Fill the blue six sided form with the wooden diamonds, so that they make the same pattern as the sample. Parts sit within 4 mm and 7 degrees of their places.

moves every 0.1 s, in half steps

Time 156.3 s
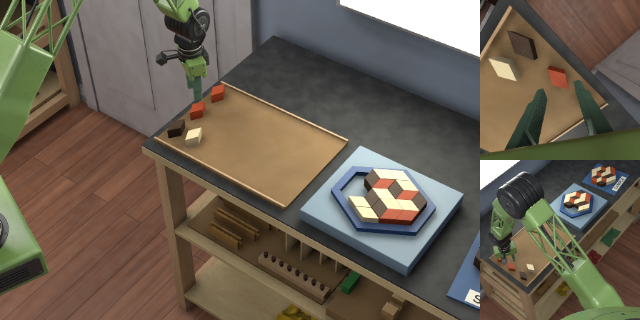C546 R456856664500600500462500592045e422691620

hold
hold
hold
hold
hold
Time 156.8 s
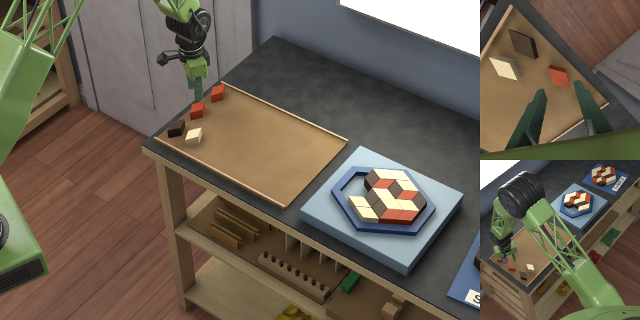C546 R457856663500600500462500593045e422691620

R500528500
R500554500
R502566501
R501554498
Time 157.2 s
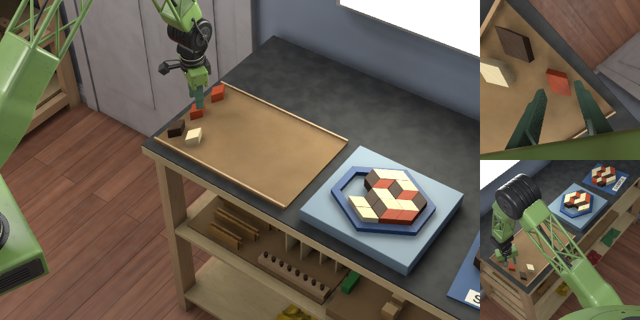C546 R457865663500600500462500593045e426698624

R500536500
R500520500
R498508499
hold
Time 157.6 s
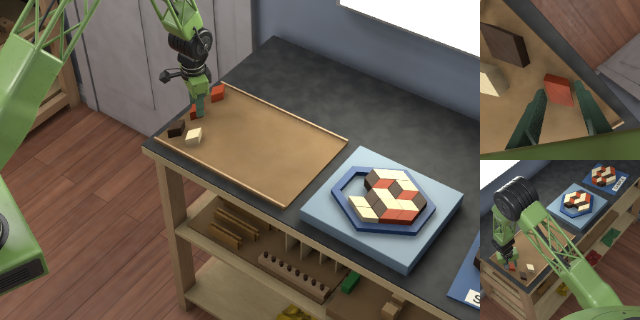C546 R457871663500600500462500593045e428702627

R500500500
R500498500500500500479
hold
R500500500
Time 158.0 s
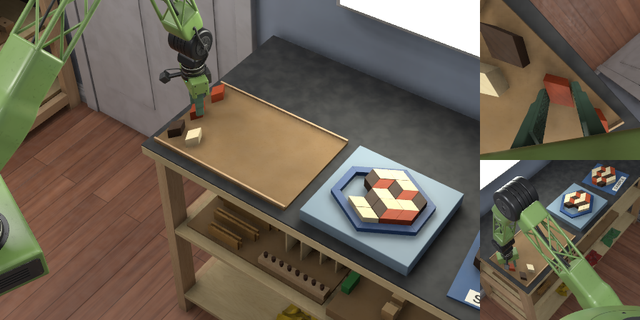C546 R457871663500600500462500593032e428702627

hold
R500496500
R500472500
R504444497500500500490
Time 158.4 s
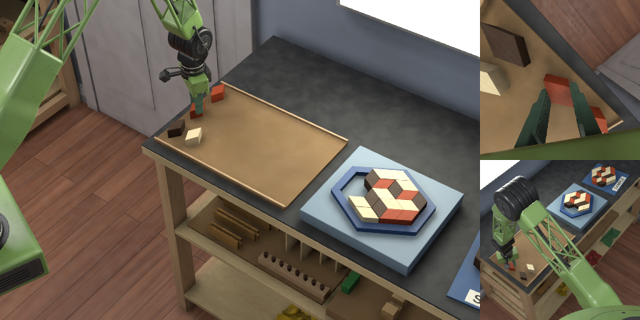C546 R457868663500600500462500593031e427700625

R522430480500504500500
R545434463500508500500
R564448448500510500500
R574462438500510500500
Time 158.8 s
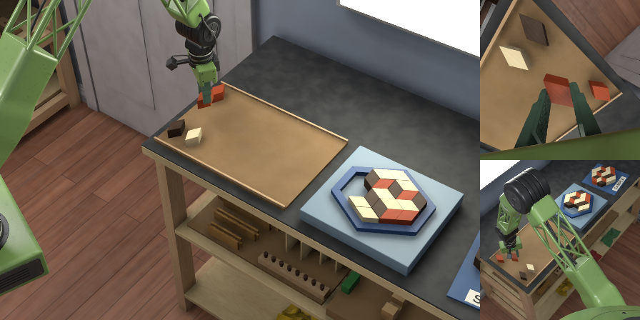C546 R466854655500600500467500594031e427690614

R582482433499512502500
R584494432500512500500
R585500430498512499500
R585500430498512499500
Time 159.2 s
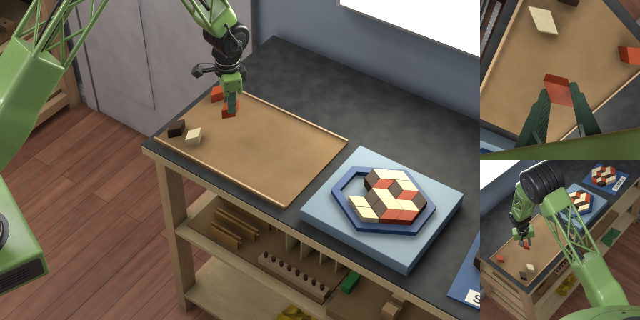C546 R484852640499600500476500597031e438690602

R585500430500512500500
R585502430500512500500
R584500429499512497500
R585500430499512497500
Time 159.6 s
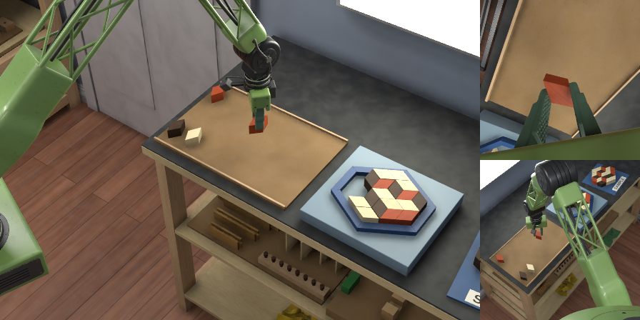C546 R503852624500600500485500599031e449692590

R585500430500512500500
R585500430500512500500
R585500430500512500500
R585500430498512499500
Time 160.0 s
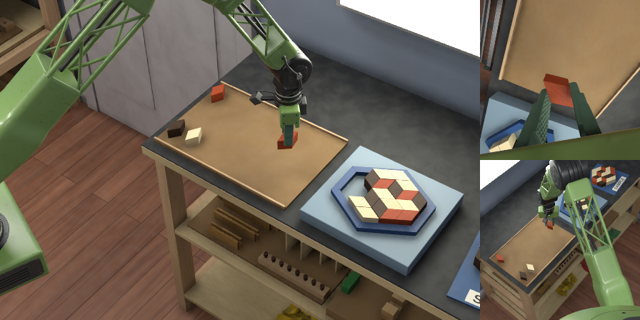C546 R522852609499600500494500600031e460696578

R585502430499512497500
R584500429501512498500
R585498430500512500500
R585502430500512500500
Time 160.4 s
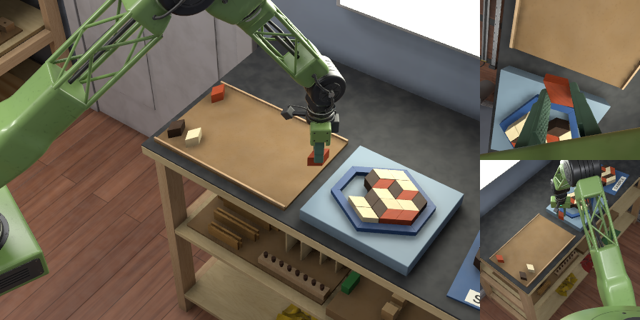C546 R540852593499600500503500600031e469701567

R582502433498512499500
R578500435499510497500
R564506448501508498500
R549510460500506500500
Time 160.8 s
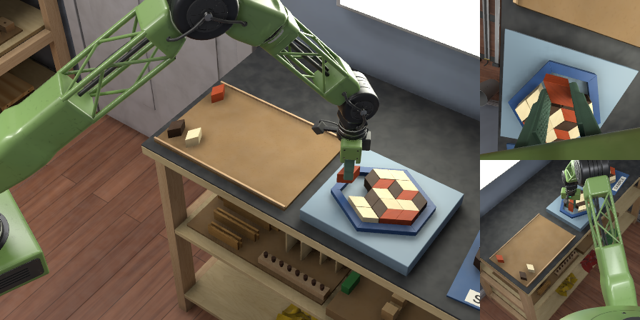C546 R557853579500600500511500599031e477708558

R525504479
hold
hold
R500500500
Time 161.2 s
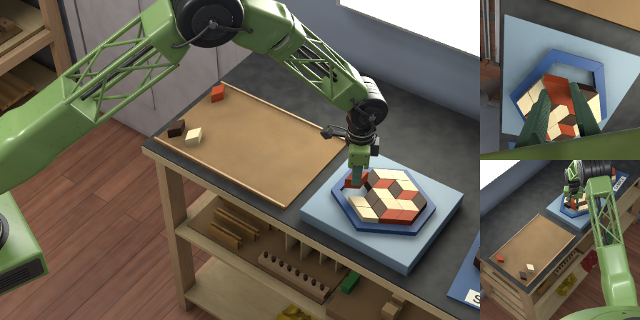C546 R560853576500600500512500599031e479710556

hold
R501500498
R501500498
hold
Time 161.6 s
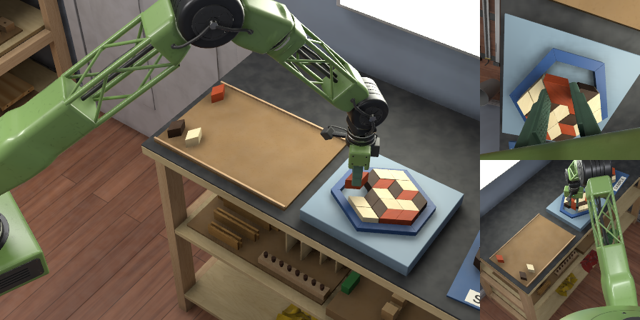C546 R560853576500600500512500599031e479710556

hold
hold
R499514502
R499526502502502501500
R503526504
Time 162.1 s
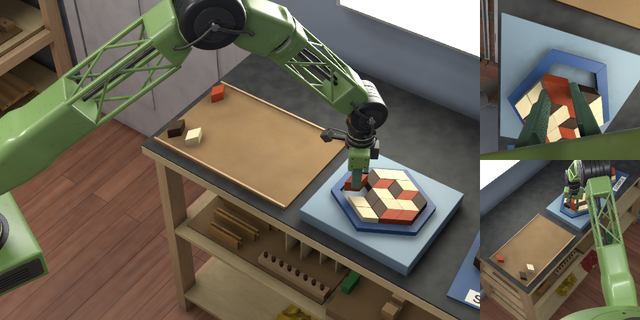C546 R560856576499600500513500599031e481712556

R505516503
R504516502
R502520501
R500518500
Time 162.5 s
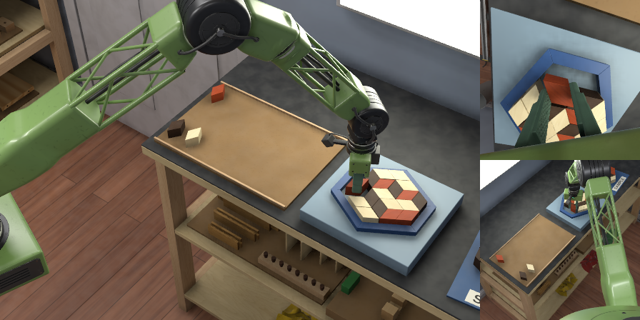C546 R561860577499600501513499599031e482715556

R500514500
R500512500
R500508500500500500510
R500504500500500500508
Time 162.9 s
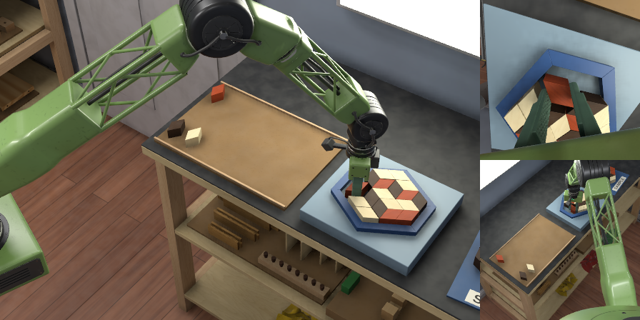C546 R561863577499600501513499599033e483717557

hold
hold
R497498501497500501500
R487490500484498500500
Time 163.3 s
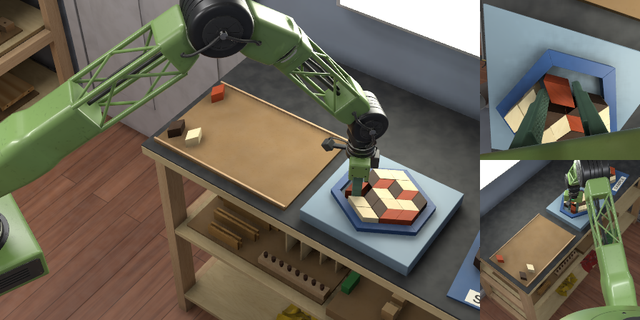C546 R561863577499600500513500599039e483717557

R478482499471498503500
R483486498470500502500
R496498491474500502500
R510502481486500501500
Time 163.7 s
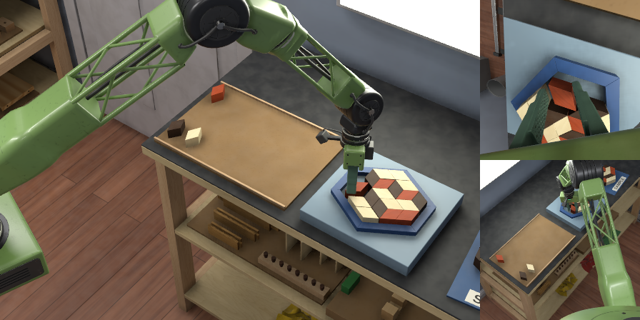C546 R558861576498598480512520597039e481717564

R521500473
R520500476
R512502486
hold
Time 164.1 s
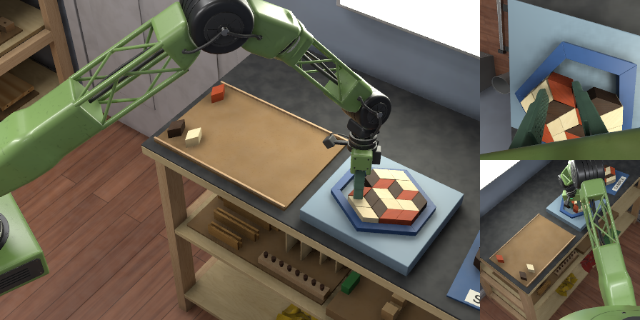C546 R561861571497598478512522597039e483718562

R501500498498500499500
R500500500
hold
hold
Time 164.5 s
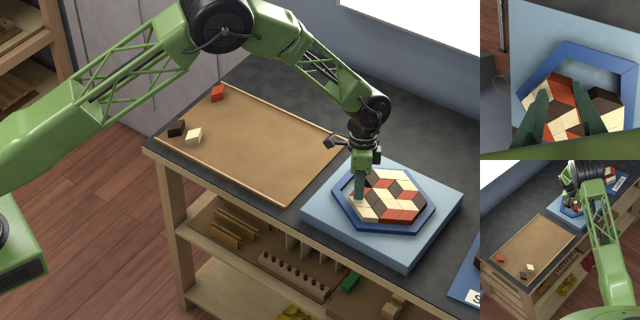C546 R561861571498597478512522597039e483718562

hold
R500484504
R497468510
R475472521504492502500
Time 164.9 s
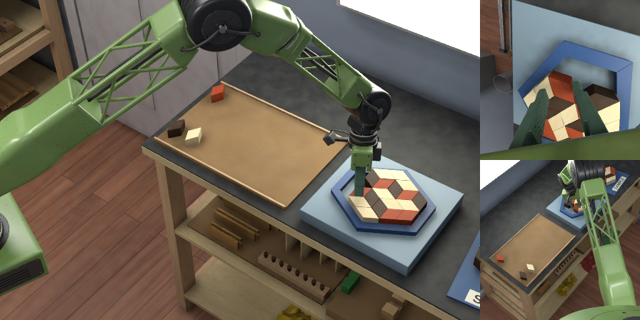C546 R561857572498597478512522597039e482716562

R452486531506482506506
R432494541506472506500
R422498547509468505500
R418500551511466506500
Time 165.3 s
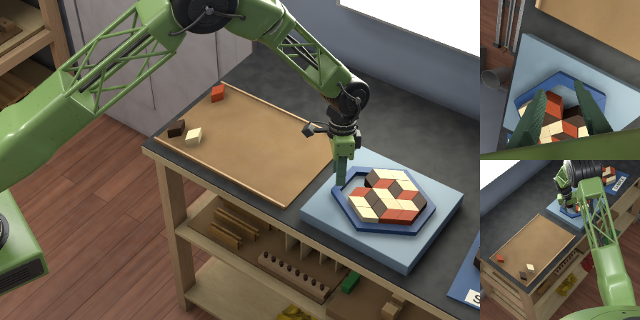C546 R548856581498598482493517598045e475708567

R417500548511466506500
R418500551510466503500
R417500548510466503500
R416500550512466504500
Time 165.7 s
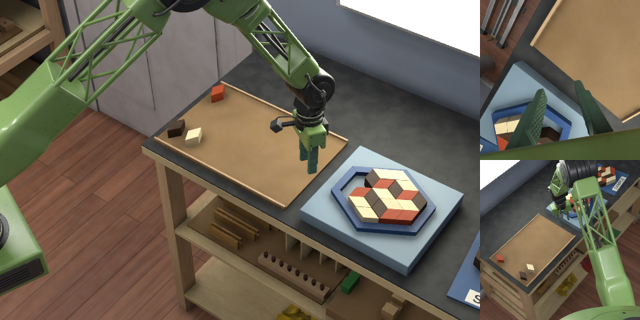C546 R529856592500599490467510594045e466700572

R416500550510466503500
R415500552510466503500
R415500552510464503500
R416500550508464502500
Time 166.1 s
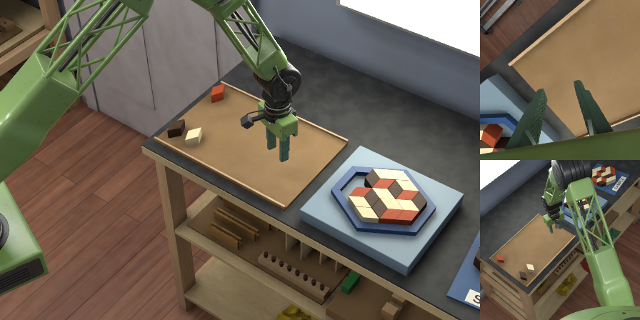C546 R511856603500600497442503582045e457694579

R413498551506464501500
R412500550504464500500
R412502550502464501500
R409500551500462500500
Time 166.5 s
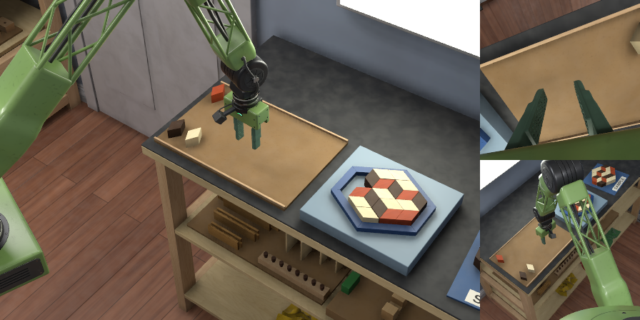C546 R491856615500600500422500563045e448689588

R409498551500462500500
R410500549499464502500
R412504550501464503500
R414514549502464501500
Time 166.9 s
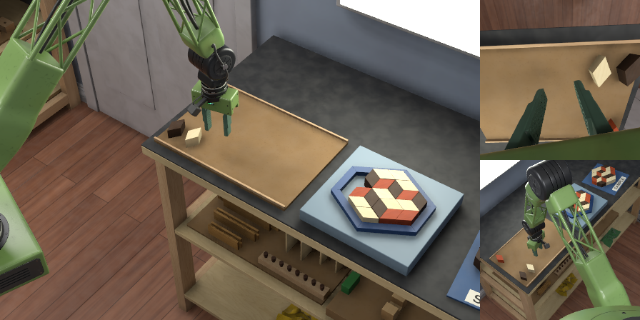C546 R472856626500600500408500538045e437686598

R422524544500466500500
R435528536499472502500
R453524527500480500500
R475514514500490500500
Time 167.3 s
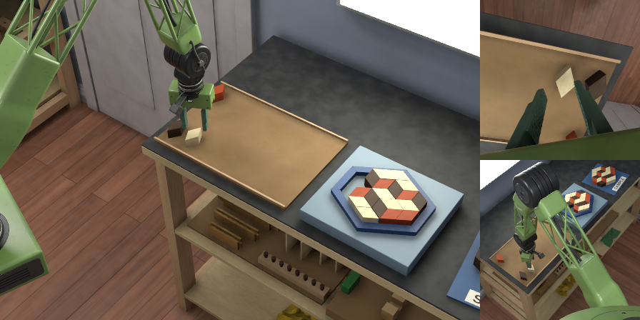C546 R457862634501600500402501517045e431689609

R491506504
hold
hold
hold
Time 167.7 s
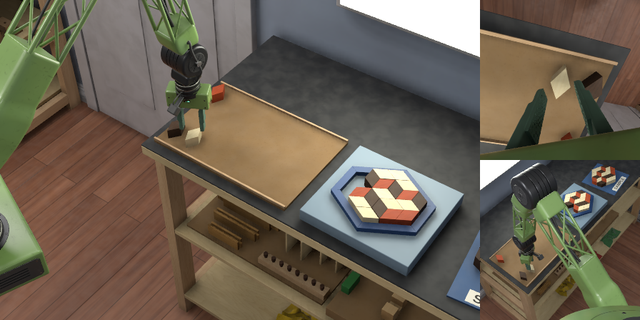C546 R456862635500600500401500516045e430689610

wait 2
R499498502
hold
R500500500
hold
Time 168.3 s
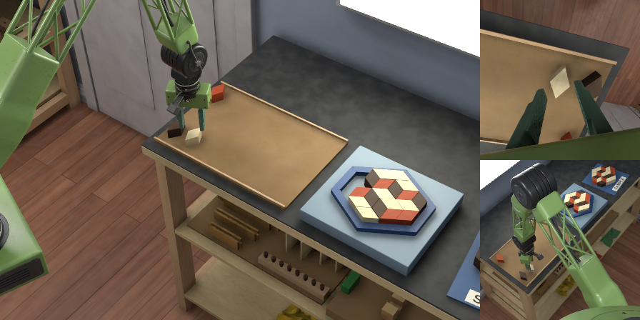C546 R456862635500600500401500516045e430689610

hold
R500514500
R500526500
R502530501
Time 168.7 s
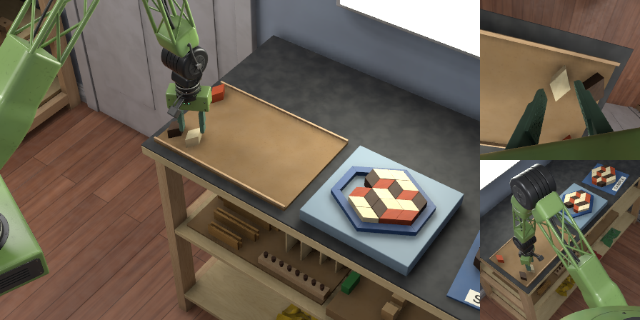C546 R456865635500600500401500516045e432691611

R501526498
R500522500
R500516500
R500506500
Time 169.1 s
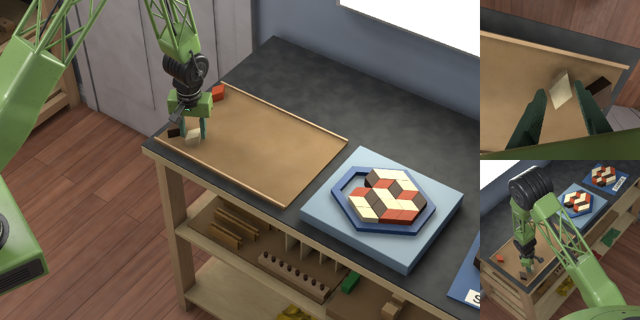C546 R456870635500600500401500516045e434695613

hold
R500500500502500501479
hold
R500500500500500500500
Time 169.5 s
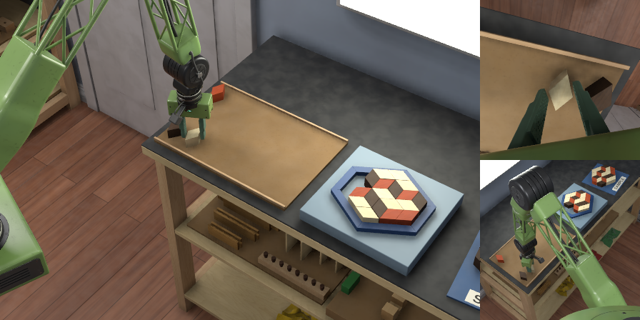C546 R456870635500600500401500516036e435695613

hold
hold
hold
R500496500
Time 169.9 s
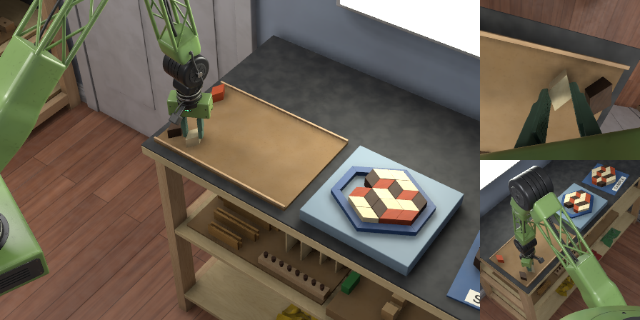C546 R456870635500600500401500516031e434695613

R500472500500500500490
R504446497500502500500
R523434487500510500500
R548438478500520500500
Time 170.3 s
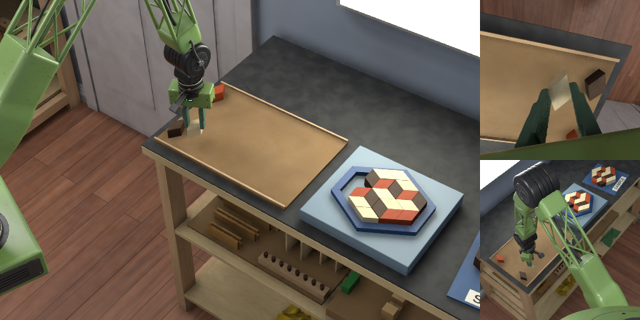C546 R460859633500600500402500522031e431688607

R565448467500528500500
R575458463500534500500
R583478461500536500500
R588494459500536500500
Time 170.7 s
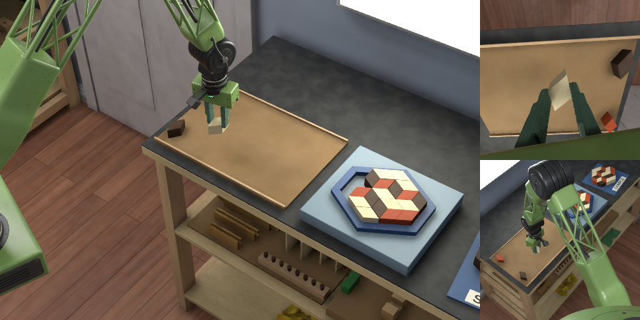C546 R477851625500600501411500546031e436683595

R587500456500536500500
R587500456498536499500
R587500456498536499500
R589502457500534500500
